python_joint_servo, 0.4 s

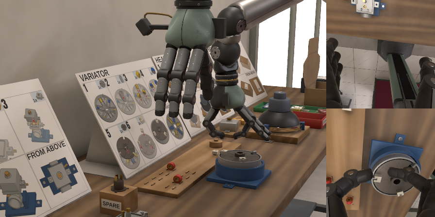R joints 118 38 -129 106 -67 19 -40, 506 -249 950, -7 -2 -100, -97 -22 7, 21, tips 0 -21 129, 23 101 131, 0 18 131, -23 99 132. L joints -22 137 46 125 -72 41 -111, 414 254 1152, 0 0 -100, 0 -100 0, 126, tips 0 76 145, 23 -74 147, 0 -74 147, -23 -74 147. Torso joints 733. Base. Camera 110 1018 1309, 41 -89 -21, -91 -42 0
right.servo_j([2.066, 0.668, -2.251, 1.850, -1.171, 0.324, -0.691])
right.gripper.move(0.021)
right.move_thumb(0.000, -0.021, 0.129)
right.move_index(0.023, 0.101, 0.131)
right.move_middle(0.000, 0.018, 0.131)
right.move_ring(-0.023, 0.099, 0.132)
left.servo_j([-0.390, 2.386, 0.801, 2.177, -1.262, 0.722, -1.932])
left.gripper.move(0.126)
left.move_thumb(0.000, 0.076, 0.145)
left.move_index(0.023, -0.074, 0.147)
left.move_middle(0.000, -0.074, 0.147)
left.move_ring(-0.023, -0.074, 0.147)
torso.move(0.733)
base.move(0.000, 0.000, 0.000)

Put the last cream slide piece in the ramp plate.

right.servo_j([1.971, 0.704, -2.264, 1.569, -1.188, 0.341, -0.786])
right.move_index(0.023, 0.103, 0.129)
right.move_ring(-0.023, 0.103, 0.129)
left.servo_j([-0.391, 2.385, 0.800, 2.178, -1.261, 0.720, -1.931])
